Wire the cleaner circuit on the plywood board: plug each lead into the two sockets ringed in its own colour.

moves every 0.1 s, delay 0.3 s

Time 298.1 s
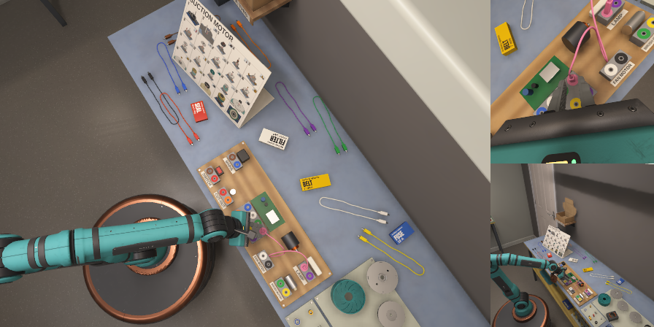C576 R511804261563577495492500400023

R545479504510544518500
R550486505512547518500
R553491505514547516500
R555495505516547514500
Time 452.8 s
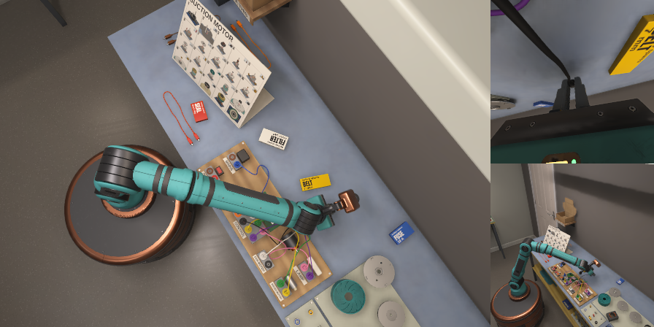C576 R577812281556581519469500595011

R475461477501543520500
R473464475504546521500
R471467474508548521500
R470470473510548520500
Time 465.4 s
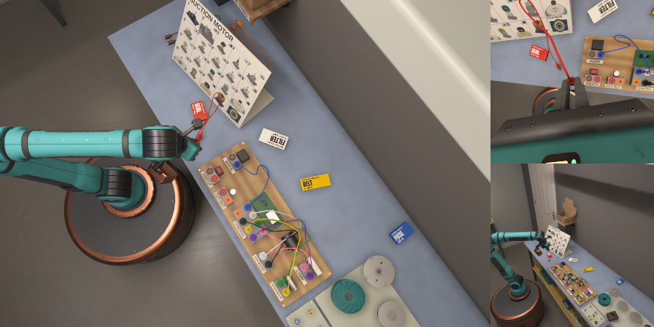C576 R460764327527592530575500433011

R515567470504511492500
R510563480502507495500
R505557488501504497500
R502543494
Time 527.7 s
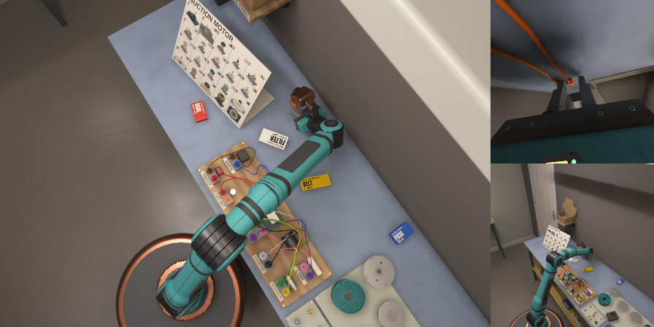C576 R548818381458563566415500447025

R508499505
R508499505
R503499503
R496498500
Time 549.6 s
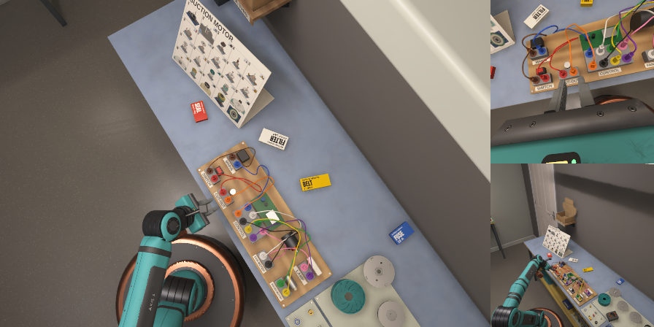C576 R472785282550580533554501416022

R503476502497501506500
R502486501
R500493500
hold
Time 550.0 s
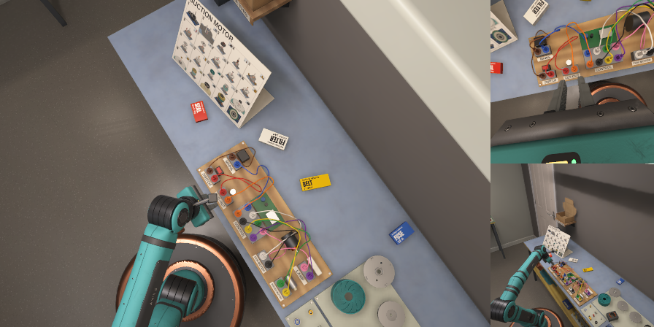C576 R473771284537590524554500416022

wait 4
R500500501
hold
hold
hold
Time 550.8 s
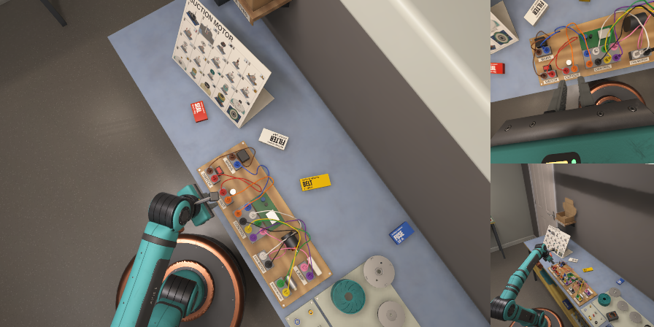C576 R473769284536590523553501415022

hold
hold
hold
hold
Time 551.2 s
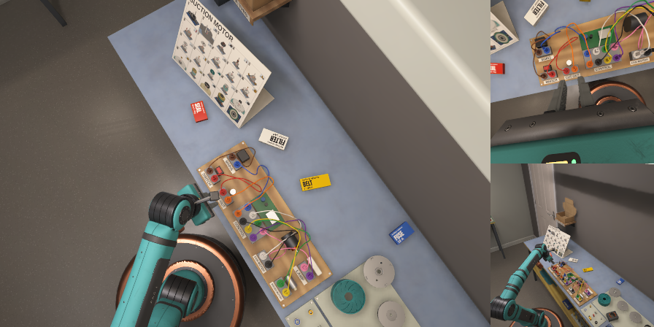C576 R474769284536590523553501415022

hold
hold
hold
hold
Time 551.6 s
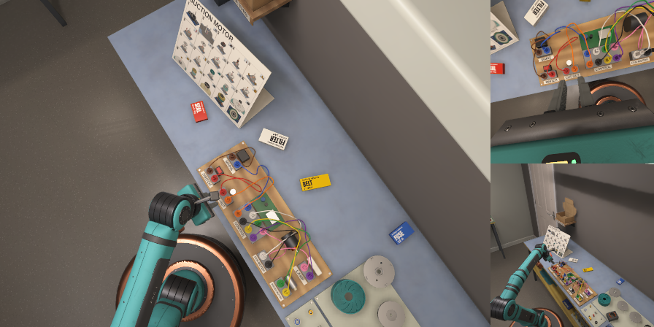C576 R474769284536590523553501415022

done
